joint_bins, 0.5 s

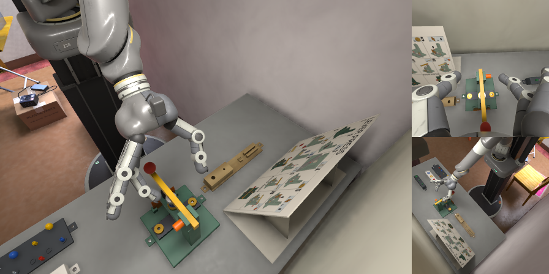R joints -35 35 -37 130 -15 -31 137, 654 5 287, 70 -3 -71, -4 -100 0, 83, tips 0 -55 176, 30 125 157, 0 52 178, -30 125 157. Torso joints 912. Camera 860 -82 667, -51 39 -76, 61 79 0

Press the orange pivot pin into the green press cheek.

done
